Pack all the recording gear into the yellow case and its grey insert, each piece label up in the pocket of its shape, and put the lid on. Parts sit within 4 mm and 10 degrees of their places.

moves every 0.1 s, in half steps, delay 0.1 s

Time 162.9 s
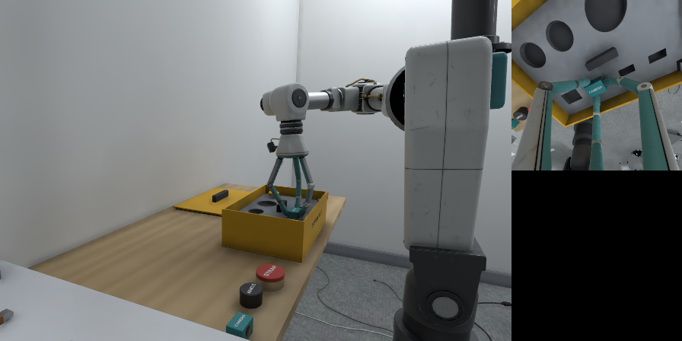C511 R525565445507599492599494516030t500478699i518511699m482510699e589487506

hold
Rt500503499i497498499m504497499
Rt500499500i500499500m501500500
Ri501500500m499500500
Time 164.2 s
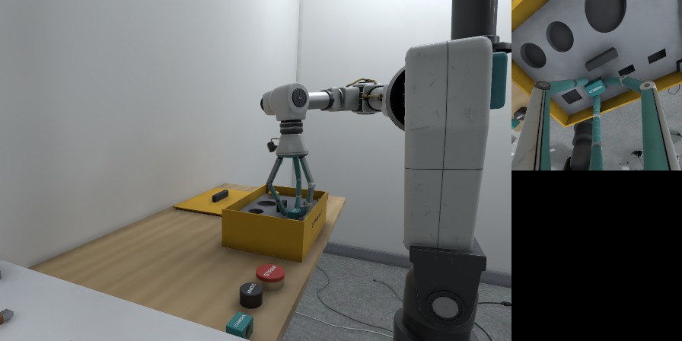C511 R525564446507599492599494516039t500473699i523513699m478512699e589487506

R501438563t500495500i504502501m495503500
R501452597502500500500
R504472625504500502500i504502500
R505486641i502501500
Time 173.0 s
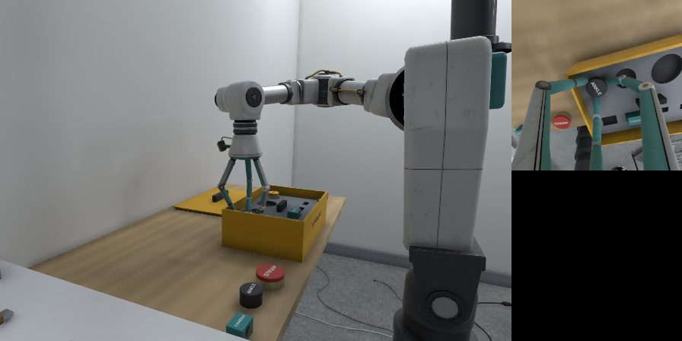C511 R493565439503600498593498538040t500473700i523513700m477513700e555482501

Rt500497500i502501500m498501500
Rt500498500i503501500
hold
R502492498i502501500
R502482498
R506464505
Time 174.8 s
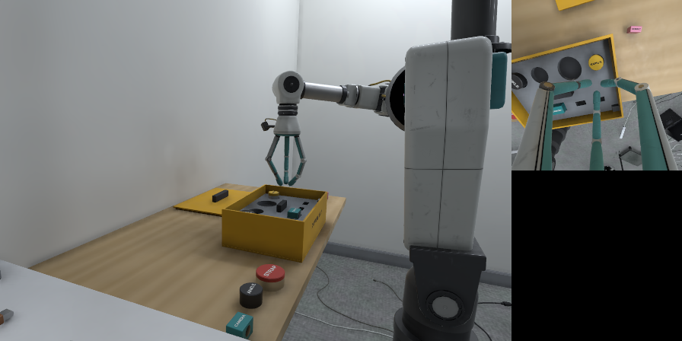C511 R525554485501600498591499541021t500481699i515508698m487508699e608489504

R587510622502496500500i502502501e597530460
R587518622502496500500e585530461
R587526622504496500500m499501501
R585532620
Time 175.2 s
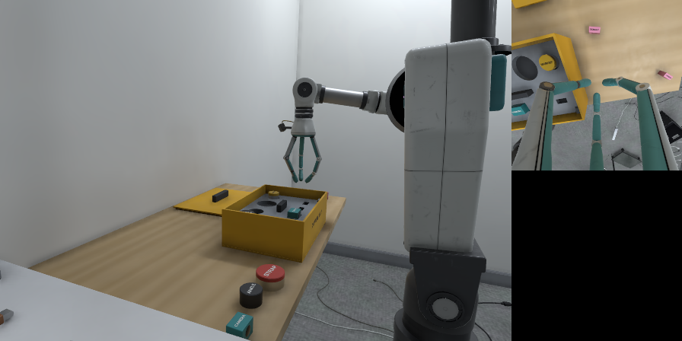C511 R540556507501600499590500543027t500480699i517510699m483510699e626494497

R587534620504498500500
R585534620502498500500
R585532620
R579530609502498500500
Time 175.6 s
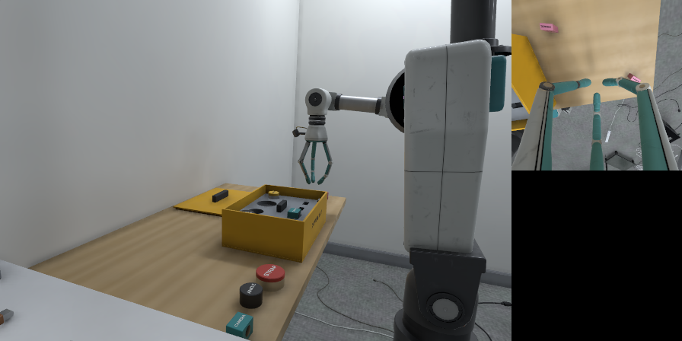C511 R555563529500600499589500545027t500480699i517510699m483510700e635496492

R568526594
R553520570
R533516546
R517510524
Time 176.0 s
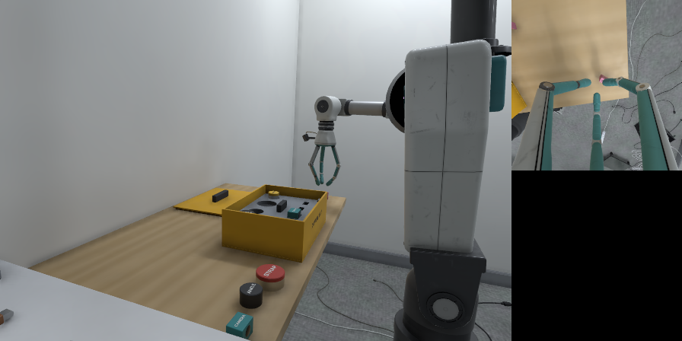C511 R566568545500600499589500545027t500480699i517510699m483510700e637495491

R507506509
R502504500
Re500524498
Re500524498
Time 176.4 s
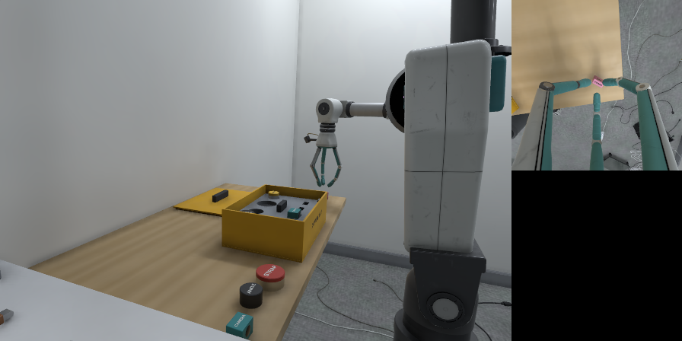C511 R568569548500600500589500545027t500480699i517510699m483510700e637495491

Re498524498
Re498524498
Re500524500
Re500524500
Re500524500
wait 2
R500504496
R502512496
R503526494
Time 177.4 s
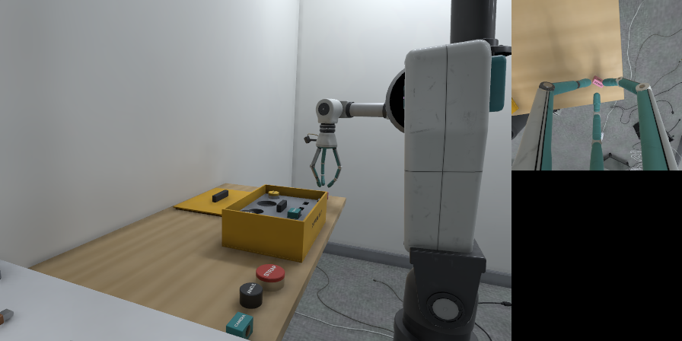C511 R568570547500600500589500545027t500480699i517510699m483510700e637495491

R503534494
R503536494502500502500
R500530496
R502520496
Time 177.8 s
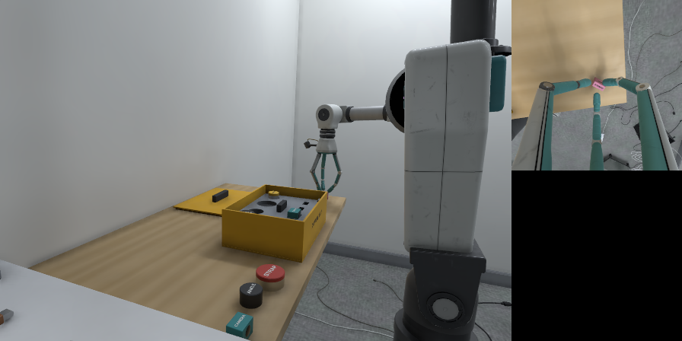C511 R568576547500600500589500545027t500480699i517510699m483510700e638495490

R500508498t500502500i498498500m503498500
R500502498t500504500i496497500m505497500
Rt500504500
Rt500504500i496498500m505497500
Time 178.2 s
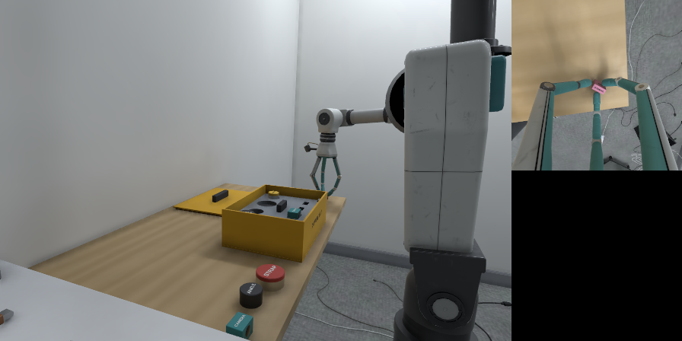C511 R568579547500600500589500545022t500482699i515509699m486509700e638495490

Rt500504500i496498500m505497500
Rt500504500i496498500m505497500
Rt500501500i497498499m503498499
Rt500505498i492496497m508495496
R500496496
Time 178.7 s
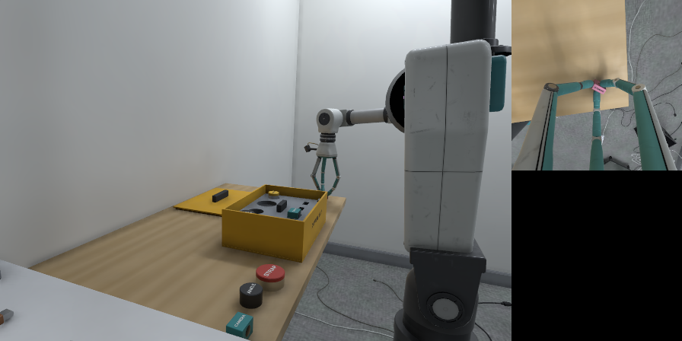C511 R568579547499600500589500545014t500486700i512507700m489506701e638495490

R500490496i493497497m508496497
R501478494
R496450485m507497497
R489418471500496500500
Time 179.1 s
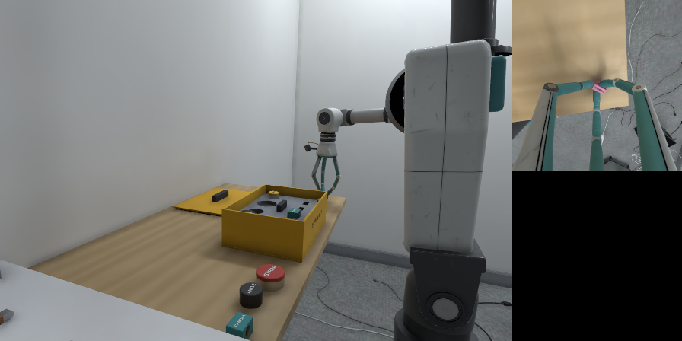C511 R568578547499600500589500545013t500487699i512506699m490506700e638495490

R476388441500490500500e509504495
R465374412500482500500
R454384384498472500500
R448408370498462498500
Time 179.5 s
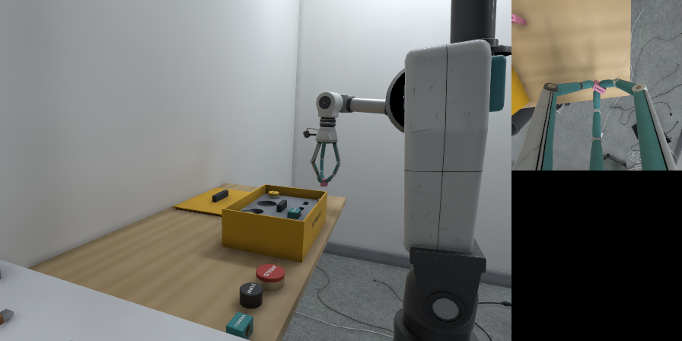C511 R564561539499600501587501550013t500487699i511507699m489506699e640495489

R445444363498454498500
R443472361498450498500e485502512
R443488359498450500500
R443494361498450500500
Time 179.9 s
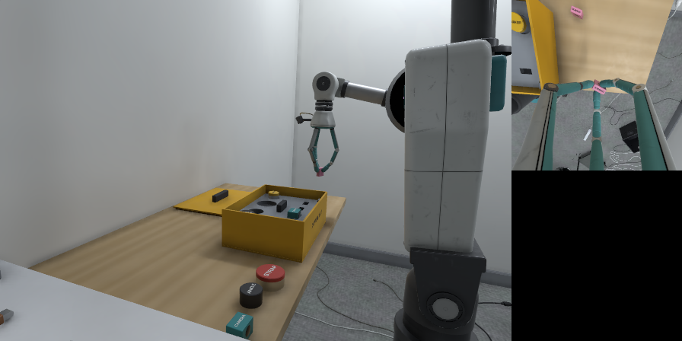C511 R555549516500600501571500570013t500487699i511507699m489506699e639495490

R445498361498454500500
R445498363498460500500
R448498370498468500500
R454498384498476500500
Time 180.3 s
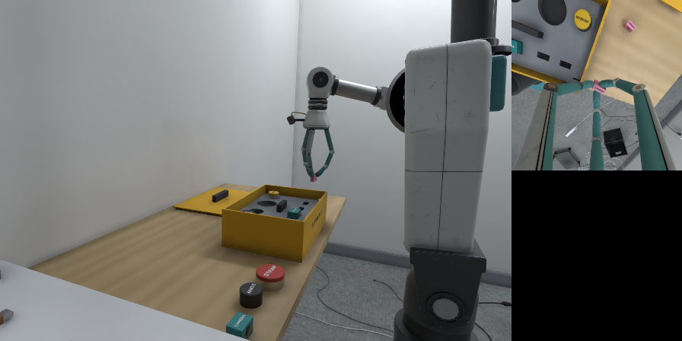C511 R545549492500600501549499587013t500487699i511507699m489506699e632493494

R466500410498486500500
R477504435
R486506462
R494510479
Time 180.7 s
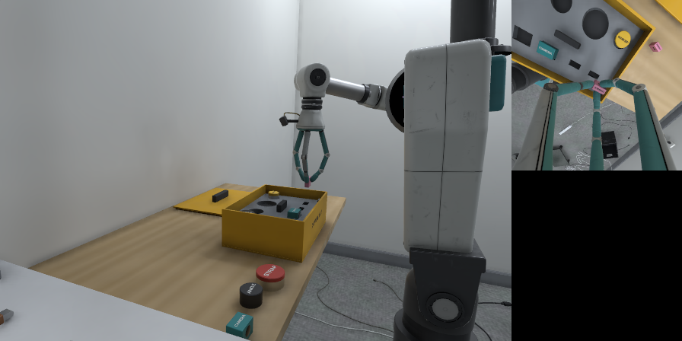C511 R538549475500600501539499592013t500487699i511507699m489506699e621492499

R499510492
R500508496
R500506498
hold
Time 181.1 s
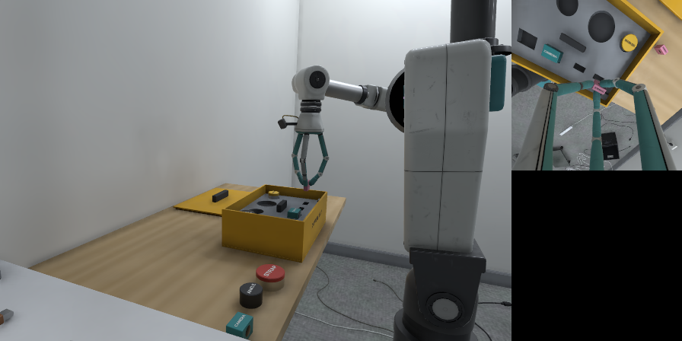C511 R537551473500600500539500592013t500487699i511507699m489506699e620492500

hold
hold
R500508496502498502500
R500522496504498504500
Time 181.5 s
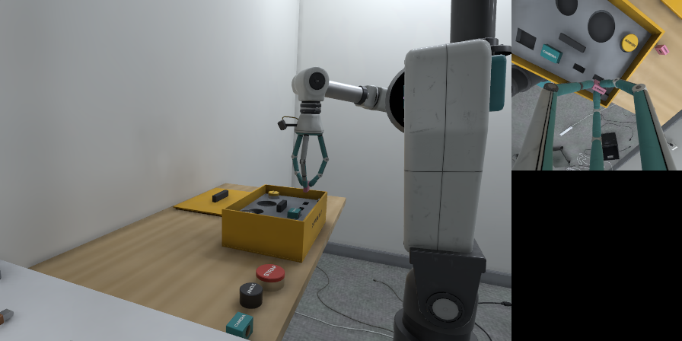C511 R537552473500600500539500592013t500487699i511507699m489506699e620492500

R503540494506498505500
R503552494508498505500
R500550496
R500540496504498502500
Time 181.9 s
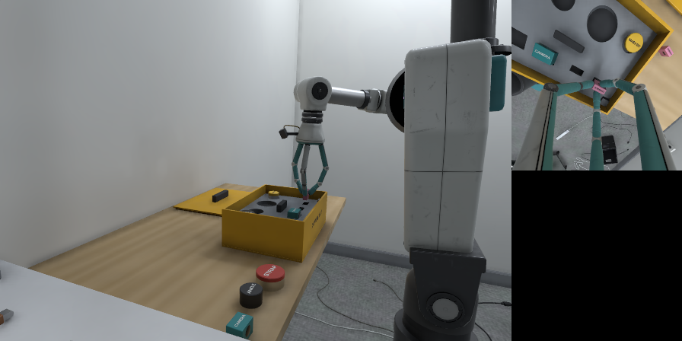C511 R537559473497600504538498593013t500487699i511507699m489506699e622492499

R500526496
R500514498
hold
hold
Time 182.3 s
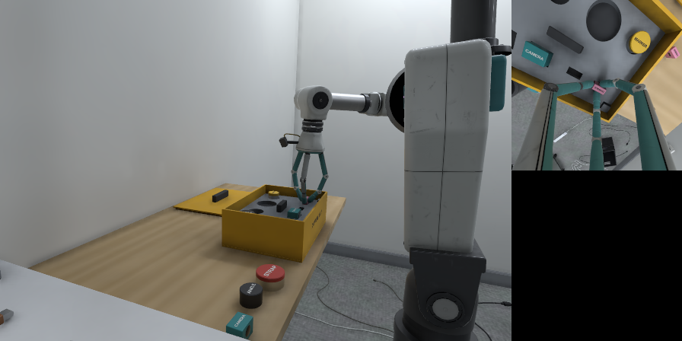C511 R537564473497600504537497593013t500487699i511507699m489506699e623493499

R500498496m508498498
hold
hold
hold
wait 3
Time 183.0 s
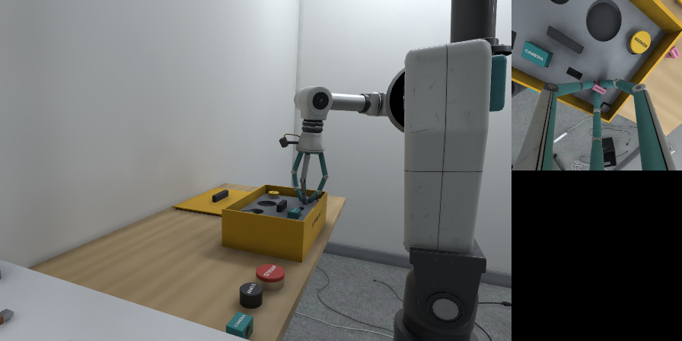C511 R537564473497600504537497593013t500487699i511507699m490507699e623493499

R500500498t500502500i496498499m504498499
Rt500499500i499500500m500500501
Ri501500500m499500500
Rt500498500i502501500m499501500
Rt500498500i502501500m498502499
Rt500498500
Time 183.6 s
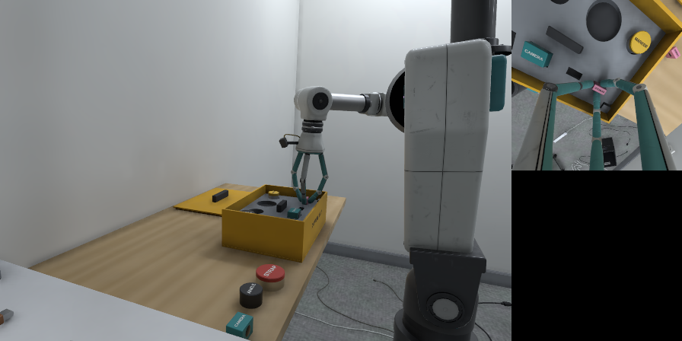C511 R537565473497600504537497593016t500486699i513508699m488507700e623493499

Rt500499500
Rm498501500
R500492496t500499500i501500500m499500500
R500482496m499500500
R496466485
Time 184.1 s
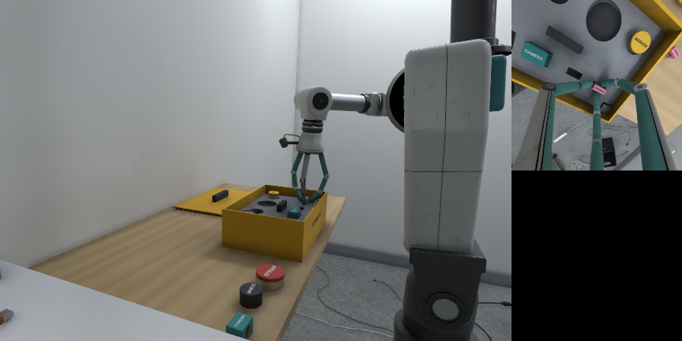C511 R537564473497600504537497593021t500483699i515508700m485509699e623493498

R491446471
R480442443
R469452412500502500500
R460472385t500494501i505503500m495503500e381480535
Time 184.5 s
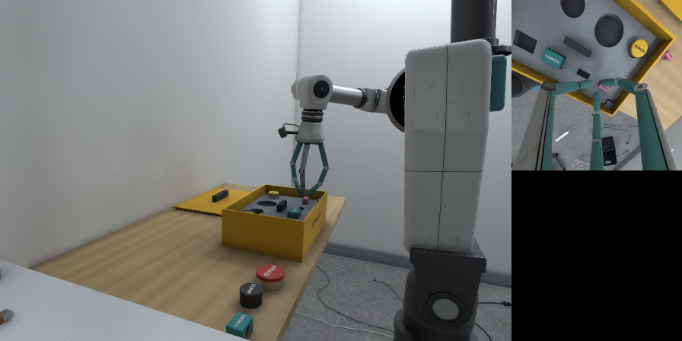C511 R535556467496600504537497593021t500483699i515508700m485509699e619492500

R456488370498504498500t500488501i510506500m490506500
R453494364496504498500t500484500i514508500m486508500
R453496362496504498500t500484500i515509500m485508500
R453498360496504498500i510506500e314476492
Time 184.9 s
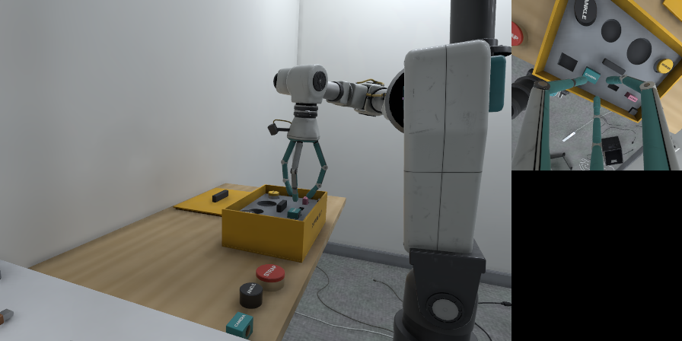C511 R527554445497600504539498592050t500468700i527515700m473516699e592488506

R453498360496504498500e312476473
R453498360494504497500e318476454
R453500360494504499500
R453508362496504500500
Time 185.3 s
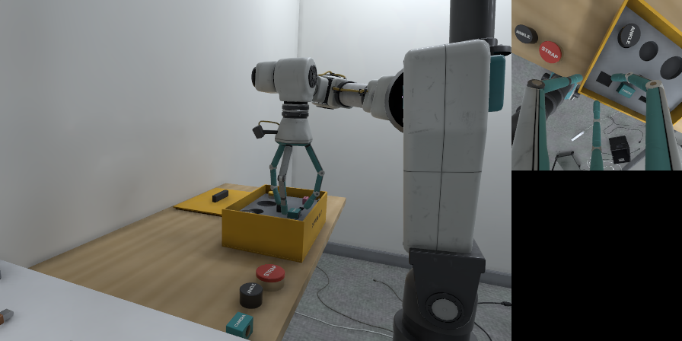C511 R518554421499600502542498591066t500461700i534520700m466520699e556483502

R456522366
R461538379498502500500
R469550400e401524429
R478554427e435528451
